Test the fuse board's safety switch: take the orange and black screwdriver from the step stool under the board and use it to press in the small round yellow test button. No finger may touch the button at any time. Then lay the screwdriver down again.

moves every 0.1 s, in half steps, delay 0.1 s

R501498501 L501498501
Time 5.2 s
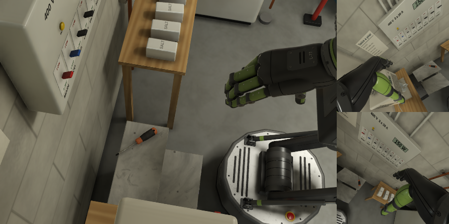C562 R566628434500600499401500515096t515488623i521606624m504606625r487607622l472604602e633632465 L553628327500600500599500485096t515512623i521394624m504394625r487393622l472396602e615639298

hold
Li501500500r500511501l500502501
L503498503i502500500m501500500r500542494l502524507
Li502500500m502500500r502563467l506554496
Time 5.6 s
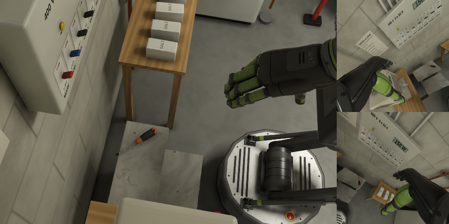C562 R566628434500600499401500515096t515488623i521606624m504606625r487607622l472604602e633632464 L553628327501600500599500485096t515512623i522395624m504394625r487401622l472398604e615639298

Lr503550448l507560468
Ll505537455
Ll501510465
Ll500500486
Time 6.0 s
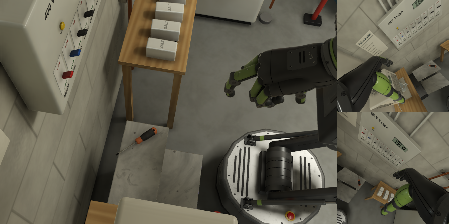C562 R566628434500600499401500515096t515488623i521606624m504606625r487607622l472604602e633632464 L553628327501600500599500485096t515512623i523394624m506394625r490461574l479462576e615639298

Lt500499500i500501500m500501500r500499495l500499494
L500518503502502504500t500488501i500515501m500512500
L497550503506504508500
L497578500512506514500t500486501i501513500m500512500
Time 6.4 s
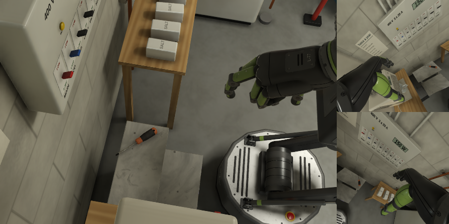C562 R566628435500600499401501515096t515488623i521606624m504606625r487607622l472604602e633632464 L553631328499600501599502484088t515505624i523404626m506401625r490460567l479461560e616640295

L496596502515508516500t500488500i501511500m500512500
L496604504515508516500t500487500i500505500m500512500
L496608507517508518500t500495500i500505500m500506500
L496608510515508519500t500496500i500504500m500505500
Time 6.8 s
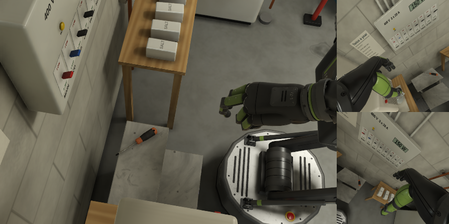C562 R566628434500600499401500515096t515488623i521606624m504606625r487607622l472604602e633632464 L551649328489599510597513480061t515491624i524416625m506414625r490460566l479461560e619655276

L495610509515510519500t500496500i500503500m500502500e508606437
L495608509514510518500t501484498i499507499m500507498r500500497l500500498e507608447
L495610506515508516500t500494500i500504500m500504500r500500499l500500499
L496608507515508516500t500503500i500499500m501500500r500500501l500500501
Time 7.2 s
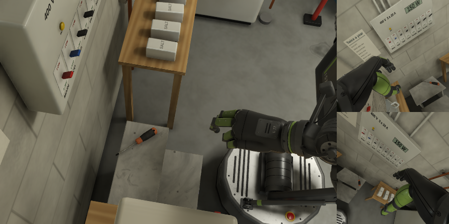C562 R566628434500600499401500515096t515488623i521606624m504606625r487607622l472604602e633632464 L548676330474594523592531477043t516480624i523422625m506421624r490460565l478461559e621677262

L495610509515510519500
L495608509515510519500m500498500r500500501
L495608506515508519500
L493608507517508518500
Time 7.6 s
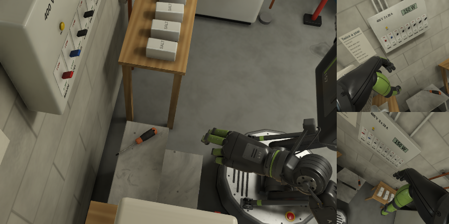C562 R566628434500600499401500515096t515488623i521606624m504606625r487607622l472604602e633632464 L546700331464586536585546475051t515486624i524420625m506420625r490460566l478461560e627701256

L492608509517508518500e551584503
L489606515515508519500e547560505
L486606522515508519500
L485596529509508516500
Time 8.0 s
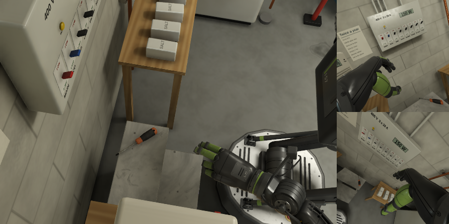C562 R566628434500600499401500515096t515488623i521606624m504606625r487607622l472604602e633632464 L544720333456577546578558477052t515486624i524420625m506420625r490460566l478461560e637719256

L484582536498508511500
L481572539490506508500
L480564541483504504500
L480558541479504503500e453544522
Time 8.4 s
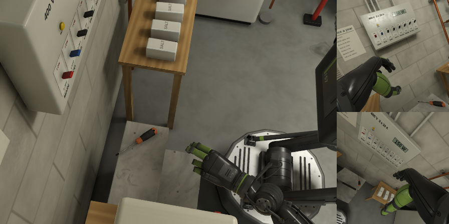C562 R566628434500600499401500515096t515488623i521606624m504606625r487607622l472604602e633632464 L539741341452573548570565472052t515486624i524420625m506420625r490460566l478461560e634726258

L480554544475504501500e451554531
L475560558470504500500
L468566571466504502500
L463568580465506503500
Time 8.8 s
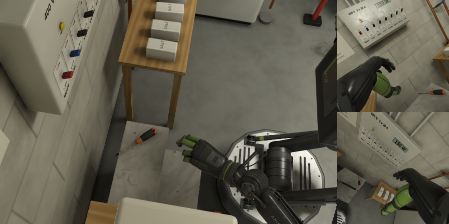C562 R566628434500600499401500515096t515488623i521606624m504606625r487607622l472604602e633632464 L534753349452580536569560460052t515486624i524420625m506420625r490460566l478461560e623738265

L463568583466506502500
L465566581465506500500
L465566581463506502500
L465566581465506503500
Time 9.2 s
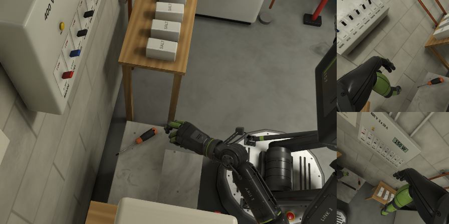C562 R566628434500600499401500515096t515488623i521606624m504606625r487607622l472604602e633632464 L526768366453587516567547442052t515486624i524420625m506420625r490460566l478461560e607753282

L465568581466504502500
L466568580466504502500
L465570581465506503500
L465570578465506503500
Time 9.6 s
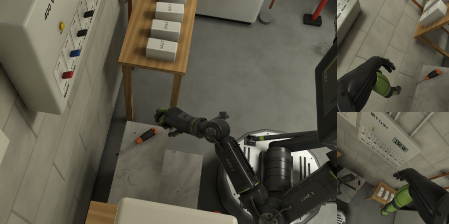C562 R566628434500600499401500515096t515488623i521606624m504606625r487607622l472604602e633632464 L518784382453588495564530429052t515486624i524420625m506420625r490460566l478461560e595760303

L465570578466504502500
L469566574469504502500
L471562568472504502500
L475552555477504501500
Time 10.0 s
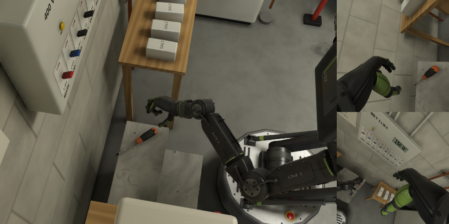C562 R566628435500600499401500515096t515488623i521606624m504606625r487607622l472604602e633632464 L510799399451583474560511421052t515486624i524420625m506420625r490460566l478461560e587760327

R504498498 L481540542483504501500
L490522520490502502500
hold
hold
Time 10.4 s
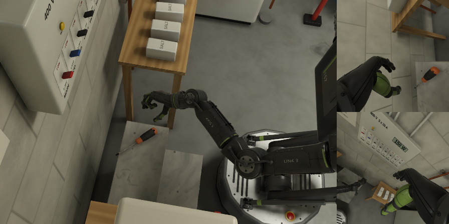C562 R566628435500600499401501515096t515488623i521606624m504606625r487607622l472604602e633632464 L505807408450578463558499419052t515486624i524420625m506420625r490460566l478461560e585758343

hold
hold
hold
hold
L503496497
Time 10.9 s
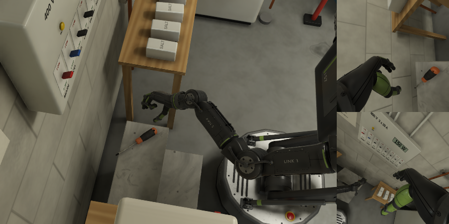C562 R566628435500600499401500515096t515488623i521606624m504606625r487607622l472604602e633632464 L505807407450579464558500419052t515486624i524420625m506420625r490460566l478461560e585758343

hold
hold
hold
R503502497 L501500499
R503510497e499512501 L503510500e497508500
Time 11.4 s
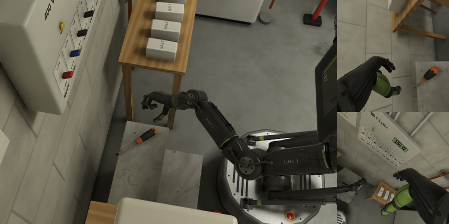C562 R566628435500600499401501515096t515488623i521606624m504606625r487607622l472604602e633632464 L505807407450579464558500419052t515486624i524420625m506420625r490460566l478461560e585758342

R501524499e499528499 L503526500e497524500
R503540500e499540501 L501540499e499538501
R504548498e500544508 L500548500e502542504
R503548497e500544508 L500546500e502542504
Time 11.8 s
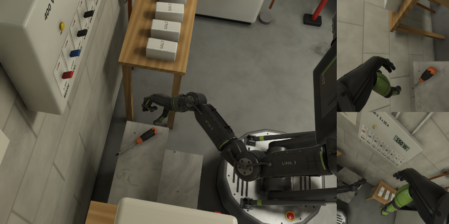C562 R566634435500600499401501515096t515488623i521606624m504606625r487607622l472604602e633637465 L505813407450579464558500419052t515486624i524420625m506420625r490460566l478461560e585762342

R501542499e499542501 L501540499e501540501
R501538499e499540499 L501536499e500540500
R503536497e500540497 L501536499e500540500
R503538497e500540500 L501538499e499540501
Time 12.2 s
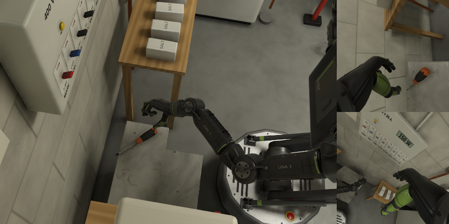C562 R566644435500600499401500515096t515488623i521606624m504606625r487607622l472604602e634647466 L505823407450579464558500419052t515486624i524420625m506420625r490460566l478461560e585771343

R503536497e499540499 L501536499e500538500
R501536499e499540499 L501536499e499538501
R501536499e499540499 L501536499e499540501
R504532498e500538494 L501532499e499538499
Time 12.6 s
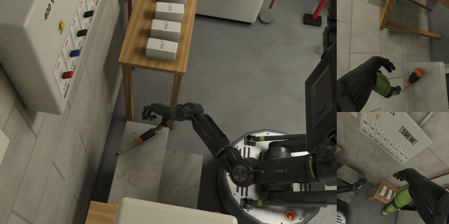C562 R566651435500600499401500515096t515488623i521606624m504606625r487607622l472604602e634655466 L505830407450579464558500419052t515486624i524420625m506420625r490460566l478461560e585780343

R504522498e498534487 L500520500e497534497
R503508497e497518489 L500506500e497518497
hold
hold
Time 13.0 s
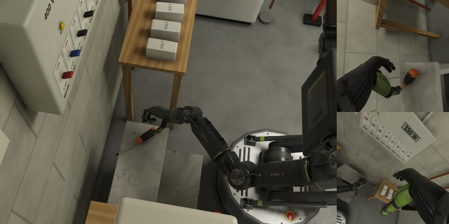C562 R566658435500600499401501515096t515488623i521606624m504606625r487607622l472604602e633662464 L505837407450579464558500419052t515486624i524420625m506420625r490460566l478461560e585787342

hold
hold
L500528492t500498500
L496554486501498499500t500494500i500503500m500502500r500500499l501500499
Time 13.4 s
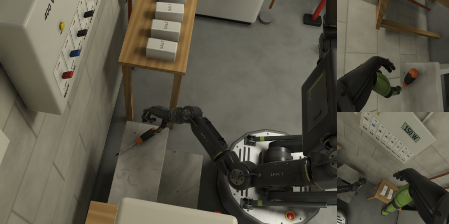C562 R566657435500600499401501515096t515488623i521606624m504606625r487607622l472604602e633662464 L505836407450579464558500419052t515486624i524420625m506420625r490460566l478461560e585786342

L494564486t500498500m500503500r499500500
L494556489t500494500i500503500r500500499
L495544493t500501500i500501500r500500501
L497530495r500500501
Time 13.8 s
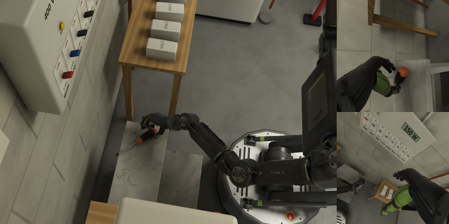C562 R566658435500600499401501515096t515488623i521606624m504606625r487607622l472604602e633662464 L504849405451579464559500419045t515482624i524422625m506422625r490460566l479461559e587788345

L499514499
hold
hold
Lt500495500i500504500m500504500r500500499
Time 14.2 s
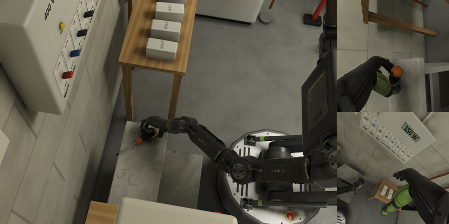C562 R566658435500600499401501515096t515488623i521606624m504606625r487607622l472604602e633662464 L503853404451579464559500419046t515483624i524423625m506423625r490460567l479461559e587788348

hold
Li500505500m500504500
Lt500496500i500504500m500504500
Li500504500m500504500
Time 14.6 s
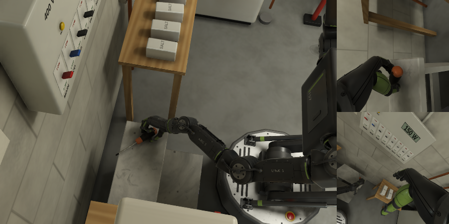C562 R566658435500600499401501515096t515488623i521606624m504606625r487607622l472604602e633662465 L503853404451579464559500419037t515479624i524428625m506427625r490460566l479461559e587788348

Lt500496500i500504500m500504500
Lt500496500i500504500m500504500
Lt500501500i500502500m500504500
Li500499500m500501500
Lt500493498i500503499m500501499
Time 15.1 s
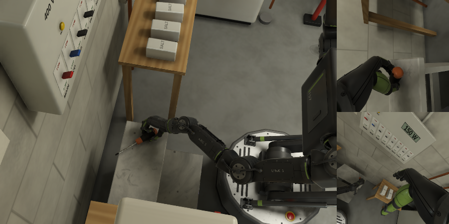C562 R566658435500600499401501515096t515488623i521606624m504606625r487607622l472604602e633662465 L503853404451579464559500419030t515477625i524432625m506432625r490460566l479461559e587788348

Lt501484497i499506499m500504499r500500497l500500498
Lt501481495i499508498m500507497
Lt501484496i499509498r500500497l501500497
Lt501484496i499510498m500509497r500500497
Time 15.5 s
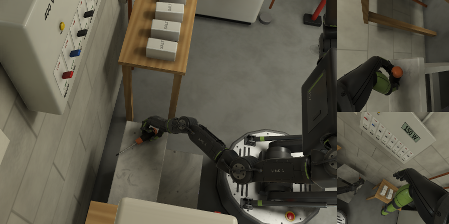C562 R566658435500600499401501515096t515488623i521606624m504606625r487607622l472604602e633662465 L503853404451579464559500419027t515474624i524431625m506432625r490460564l479461557e587788348

Lr500500497l501499498
Lm500508498r500500497l500500498
hold
L503496500r500499497l500500498
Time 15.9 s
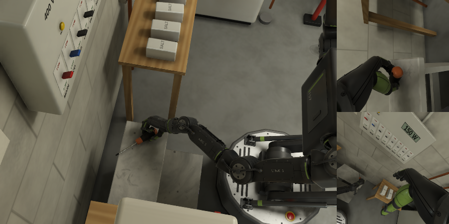C562 R566658435500600499401501515096t515488623i521606624m504606625r487607622l472604602e633662465 L503853404451579464559500419027t515474624i524432626m506433625r490460560l479460554e587788348

L504482501
L507464504
L510444504t502484496r500499498l500499499
L513426504
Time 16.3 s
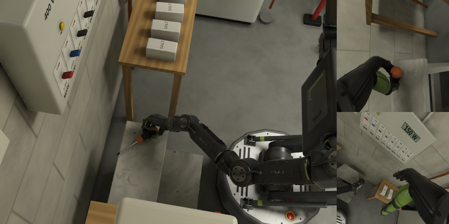C562 R566658435500600499401501515096t515488623i521606624m504606625r487607622l472604602e633662465 L504848405451579464559500419027t515474624i524432626m507432625r490460558l479460553e587789346

L513408501501506501500e482488457
L513398501503510503500m499508497r499498499l500499499e479482452
L514392496503512505500e479480452
L514390494504514504500
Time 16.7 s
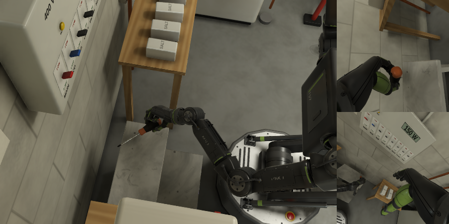C562 R566658435500600499401501515096t515488623i521606624m504606625r487607622l472604602e633662465 L507829406448579468555502416027t516474624i524432626m506433625r490458556l478459551e584787337

L511390494503514503500
L510390492503514503500
L511390494504514504500
L510390492504514504500
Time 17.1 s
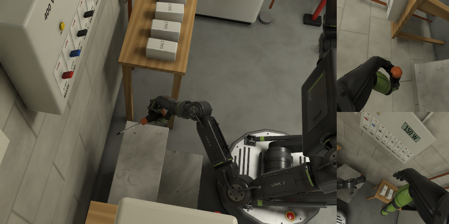C562 R566658435500600499401501515096t515488623i521606624m504606625r487607622l472604602e633662465 L509808405443578475546505412027t516474624i524432626m506433625r490457556l478458551e580781328

L511390491503512503500
L509390487503512503500
L509392487504514504500
L506392484504514504500
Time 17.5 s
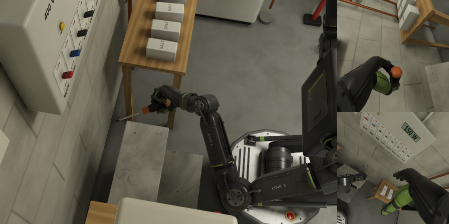C562 R566658435500600499401501515096t515488623i521606624m504606625r487607622l472604602e633662465 L511782403439577485536510407027t516474624i524432626m506433625r490457556l478458551e575773323

L506392481503512503500
L506392478506512503500e480446477
L506394476517512505500
L504394471529510504500
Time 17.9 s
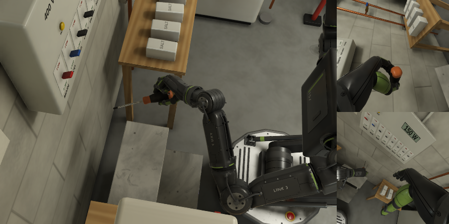C562 R566658435500600499401501515096t515488623i521606624m504606625r487607622l472604602e633662464 L512759400436576494526515405027t516474624i524432626m506433625r490457556l478458551e570762318

L503396467534510504500
L502398464536510502500
L501398463536510502500
L499396462534510504500
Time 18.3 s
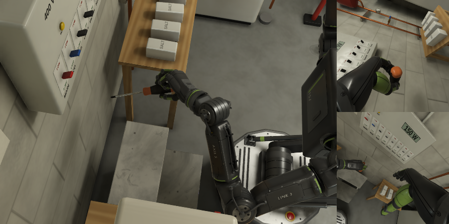C562 R566658435500600499401501515096t515488623i521606624m504606625r487607622l472604602e633662464 L512737394434573519518539410027t516474624i524432626m506433625r490457556l478458551e571758311

L499398459533510505500
L499400459534510504500
L498400458533510503500t500484496
L496400459531510504500
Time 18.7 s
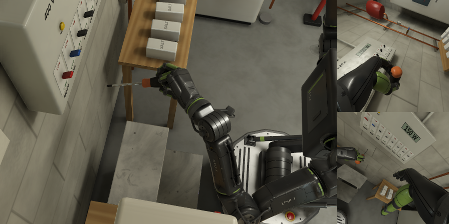C562 R566658434500600499401501515096t515488623i521606624m504606625r487607622l472604602e633662464 L512715386435563542510562422027t516474624i524432626m506433625r490457556l478458551e572755306

L498400460533510505500
L498400460534510504500
L498400460533510503500
L498400460533510503500
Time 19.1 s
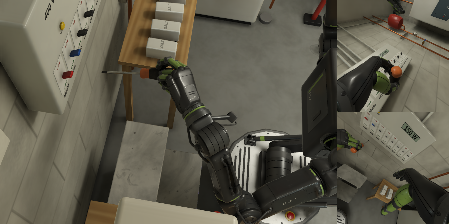C562 R566658434500600499401501515096t515488623i521606624m504606625r487607622l472604602e633662464 L511693378437549561503579439027t516474624i524433626m506433625r490457556l478458551e571751305

L498408463534508504500
L497412468534508504500
L493414475527508503500
L488410481520506502500
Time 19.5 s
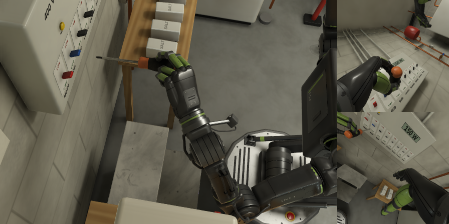C562 R566658434500600499401501515096t515488623i521606624m504606625r487607622l472604602e633662464 L510673370441531575497592460027t516474624i524433625m506433625r490457556l478458551e569746309

L481410491514504502500
L479418500510502501500
L480430504508502500500
L486448504506500500500
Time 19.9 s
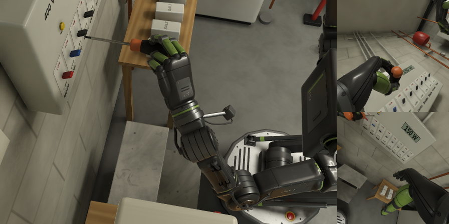C562 R566658434500600499401501515096t515488623i521606624m504606625r487607622l472604602e633662464 L506655369444523580496595469027t516474624i524433626m506433625r490457556l478458551e566733315

L493472502504500501500
hold
hold
L503498500500498500500
